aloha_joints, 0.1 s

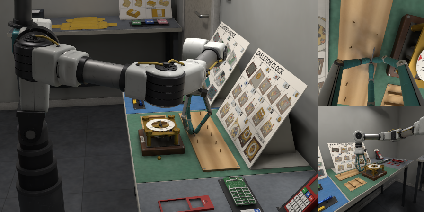R joints 91 36 -87 92 -95 90 79, 556 -89 20, 0 0 -100, -92 38 0, 8, tips 0 -10 199, 9 5 199, -9 6 199. Torso joints 261. Camera 180 -1413 683, 17 91 -38, 98 -19 -1
[1.591, 0.627, -1.517, 1.614, -1.654, 1.568, 1.377, 0.04, 0.000, -0.010, 0.199, 0.009, 0.005, 0.199, -0.009, 0.006, 0.199, 0.261]

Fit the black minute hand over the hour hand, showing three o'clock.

[1.591, 0.627, -1.517, 1.614, -1.654, 1.568, 1.376, 0.00, 0.000, -0.005, 0.197, 0.004, 0.002, 0.197, -0.002, 0.001, 0.197, 0.261]
